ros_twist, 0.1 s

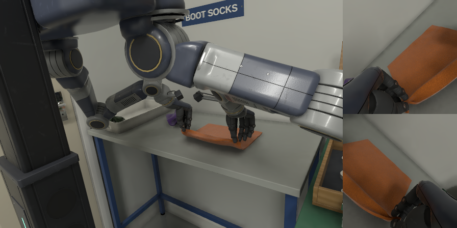R 423 -201 59, 5 1 -100, 99 12 5, 0, tips 15 31 124, 22 47 125, 4 45 125, -12 47 122, -28 49 109. L 427 21 59, 5 0 -100, -99 15 -5, 0, tips 16 -36 126, 23 -52 126, 4 -51 127, -12 -47 122, -28 -49 110. Base. Camera -247 -522 384, 71 64 -29, 64 -76 -11

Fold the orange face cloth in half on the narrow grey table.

right_twist: {linear: {x: 0.112, y: -0.005, z: 0.060}, angular: {x: 0.00, y: 0.47, z: -0.06}}
right_gripper: {position: 0.000}
right_thumb: {thumb_x: 0.000, thumb_y: 0.000, thumb_z: 0.000}
right_index: {index_x: 0.000, index_y: 0.000, index_z: 0.000}
right_middle: {middle_x: 0.000, middle_y: 0.000, middle_z: 0.000}
right_ring: {ring_x: 0.000, ring_y: 0.000, ring_z: 0.000}
right_little: {little_x: 0.000, little_y: 0.000, little_z: 0.000}
left_twist: {linear: {x: 0.134, y: -0.005, z: 0.068}, angular: {x: 0.15, y: 0.43, z: -0.06}}
left_gripper: {position: 0.000}
left_thumb: {thumb_x: 0.000, thumb_y: 0.000, thumb_z: 0.000}
left_index: {index_x: 0.000, index_y: 0.000, index_z: 0.000}
left_middle: {middle_x: 0.000, middle_y: 0.000, middle_z: 0.000}
left_ring: {ring_x: 0.000, ring_y: 0.000, ring_z: 0.000}
left_little: {little_x: 0.000, little_y: 0.000, little_z: 0.000}
cmd_vel: {linear: {x: 0.000, y: 0.000}, angular: {z: 0.00}}
